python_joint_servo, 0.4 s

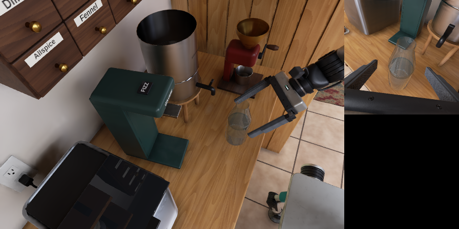R joints 66 37 31 122 72 35 -142, 511 -135 134, 64 46 -61, 58 -82 0, 128. Torso joints 287. Camera 467 317 759, 35 -47 -81, -88 -46 -12
arm.servo_j([1.149, 0.647, 0.537, 2.123, 1.255, 0.607, -2.480])
arm.gripper.move(0.128)
torso.move(0.287)

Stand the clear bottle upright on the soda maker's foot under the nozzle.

arm.servo_j([1.111, 0.834, 0.569, 2.078, 1.389, 0.482, -2.676])
